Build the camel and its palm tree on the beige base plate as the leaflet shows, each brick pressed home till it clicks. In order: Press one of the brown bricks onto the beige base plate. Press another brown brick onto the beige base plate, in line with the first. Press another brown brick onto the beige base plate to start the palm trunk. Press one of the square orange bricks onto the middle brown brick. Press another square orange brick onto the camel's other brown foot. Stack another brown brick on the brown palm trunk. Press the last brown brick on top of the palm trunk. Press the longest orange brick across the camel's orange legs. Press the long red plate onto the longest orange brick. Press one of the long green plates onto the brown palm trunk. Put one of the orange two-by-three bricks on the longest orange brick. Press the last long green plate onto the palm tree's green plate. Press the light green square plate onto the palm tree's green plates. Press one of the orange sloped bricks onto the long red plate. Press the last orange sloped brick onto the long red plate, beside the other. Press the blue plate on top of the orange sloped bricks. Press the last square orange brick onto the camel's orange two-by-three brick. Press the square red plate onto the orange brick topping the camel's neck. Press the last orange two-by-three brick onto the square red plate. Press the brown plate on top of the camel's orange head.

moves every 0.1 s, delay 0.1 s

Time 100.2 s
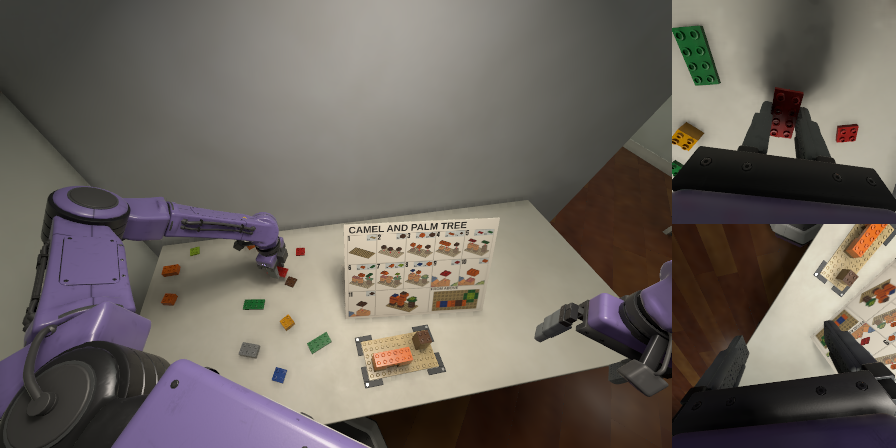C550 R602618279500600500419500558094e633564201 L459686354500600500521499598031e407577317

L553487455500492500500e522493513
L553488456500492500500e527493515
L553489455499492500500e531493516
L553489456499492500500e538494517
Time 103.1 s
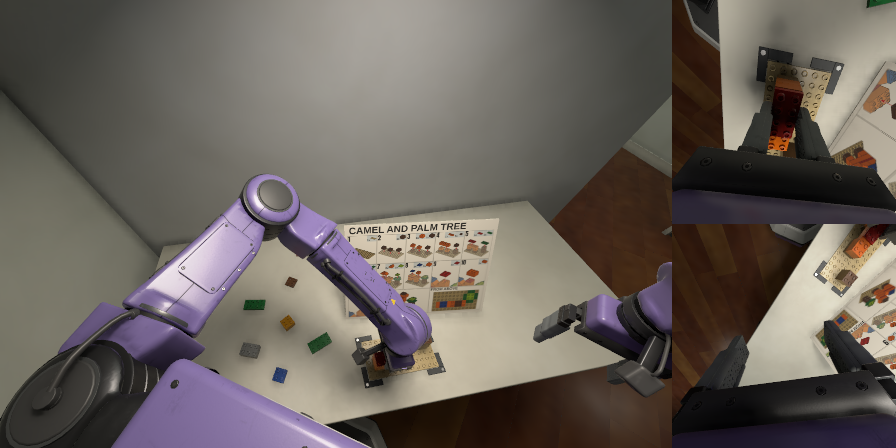C550 R602618279500600500419500558094e634564201 L536680292500600501482499598031e474579325

L499508500
L499503500
hold
hold
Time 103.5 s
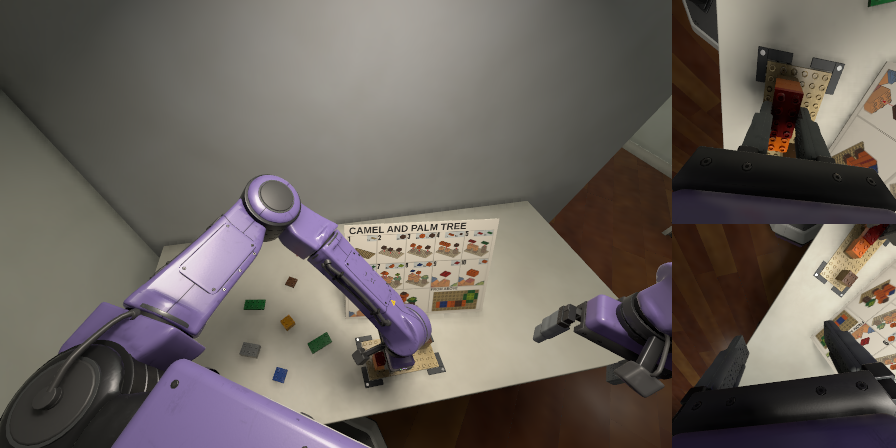C550 R602618279500600500419500558094e633564201 L535681292500600501483499598031e474579325

hold
L499502500499500500518
hold
L500502500
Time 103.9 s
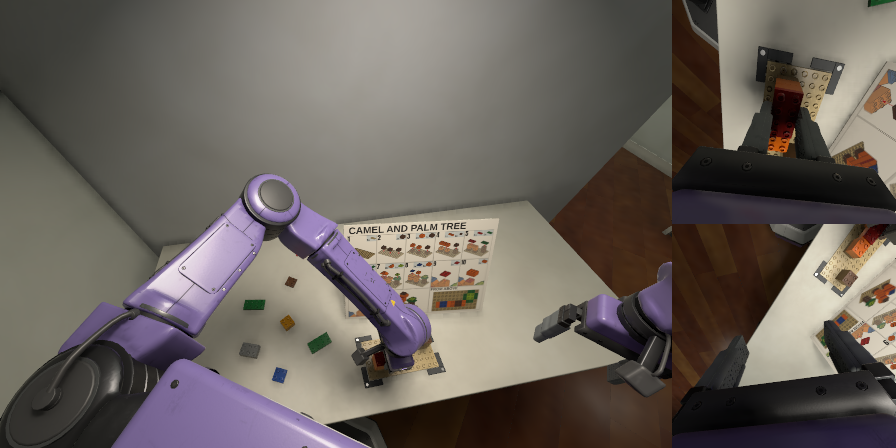C550 R602618279500600500419500558094e633564201 L535681292500600501483499598038e474579325

hold
L500498500
L500489500e496495502
L497480501e492490504
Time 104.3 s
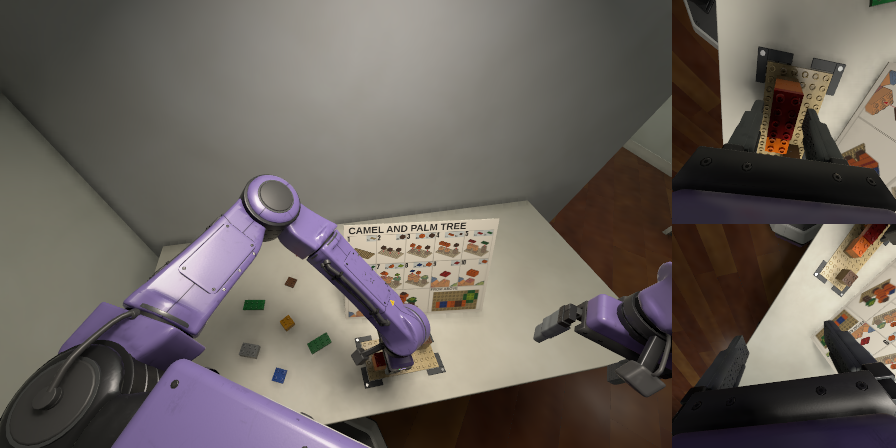C550 R602618279500600500419500558094e633564201 L535681291500600500482500598049e474579324

L485477506e480484507
L470480513500501500500e467483510
L454489520500502500500e453485512
L444496523500503500500e444489511
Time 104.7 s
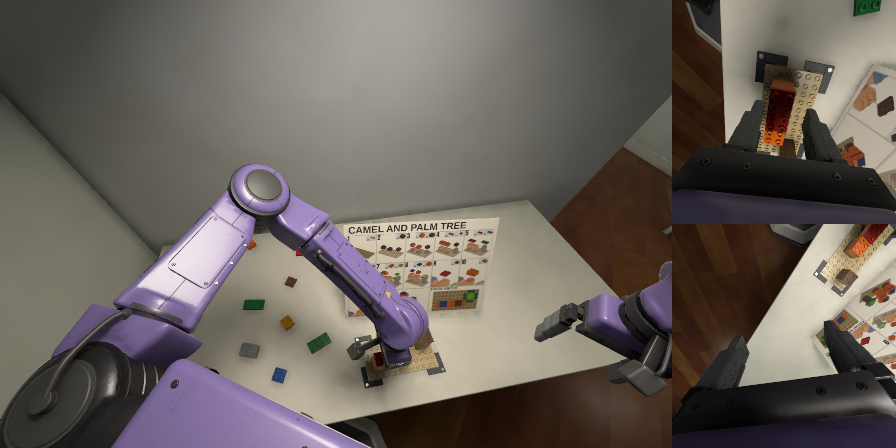C550 R602618279500600500419500558094e633564201 L529673294500600500483500599049e464573327

L439501525e439491508
L438504525500503501500e438493504
L438505525500503501500e437495499
L438506526500503501500e436497494
